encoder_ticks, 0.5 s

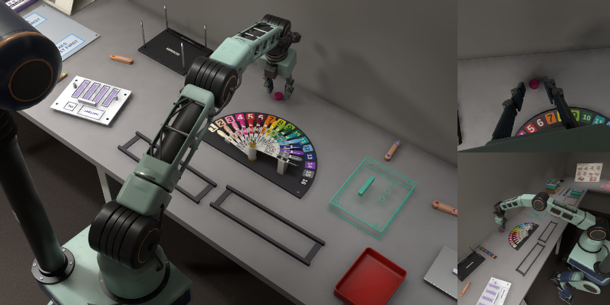R joints -16 66 1 45 -1 54 0, 754 209 39, 25 7 -97, 29 -96 0, 46. Torso joints 310. Base. Camera -277 -563 1238, 47 45 -76, 69 -72 0
1871,2795,2064,2561,2032,2666,2047,46,310,0,0,2048

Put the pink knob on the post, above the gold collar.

1871,2806,2064,2565,2032,2650,2048,46,310,0,0,2048
